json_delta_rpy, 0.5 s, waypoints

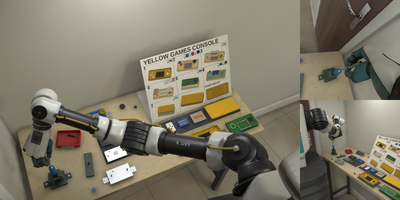R 564 -430 986, 0 0 -100, 50 86 0, 9, tips 15 34 124, 23 58 125, 6 58 125, -10 43 56, -22 42 51. Base. Camera 361 111 1993, -16 -57 -80, -97 22 4

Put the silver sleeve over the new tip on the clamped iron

{"arm": {"position": {"x": -0.9, "y": 1.1, "z": -0.6}, "grip": 0.00, "thumb": {"thumb_x": 0.2, "thumb_y": 10.4, "thumb_z": -3.0}, "index": {"index_x": -0.4, "index_y": -4.8, "index_z": -1.7}, "middle": {"middle_x": -0.1, "middle_y": -4.8, "middle_z": -2.2}, "ring": {"ring_x": -0.1, "ring_y": 0.2, "ring_z": 0.0}, "little": {"little_x": 0.4, "little_y": 0.0, "little_z": -0.1}}}
